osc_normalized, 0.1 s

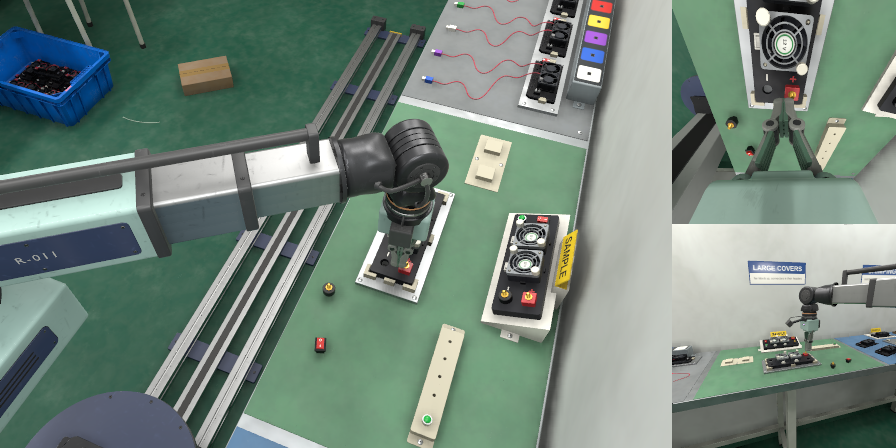R 422 -519 65, 1 0 -100, 12 -99 0, 0. Base. Camera -75 -612 796, 56 23 -79, 37 -93 0

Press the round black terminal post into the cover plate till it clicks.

[-0.060, 0.081, 0.000, 0.000, 0.000, 0.206, 0.34, 0.000, 0.000, 0.000]
